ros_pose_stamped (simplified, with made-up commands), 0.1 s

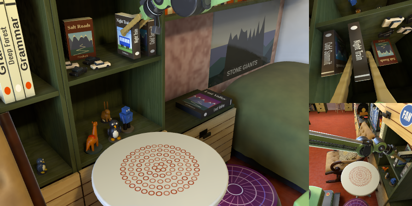R 171 -894 1036, 5 -82 -57, 100 6 0, 33. Camera 776 71 1300, -53 -72 -45, -80 60 -1
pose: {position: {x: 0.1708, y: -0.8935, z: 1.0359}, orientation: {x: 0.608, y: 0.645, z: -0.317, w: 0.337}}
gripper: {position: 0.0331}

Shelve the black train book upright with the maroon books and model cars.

pose: {position: {x: 0.1717, y: -0.9142, z: 1.0325}, orientation: {x: 0.607, y: 0.644, z: -0.319, w: 0.339}}
gripper: {position: 0.0004}
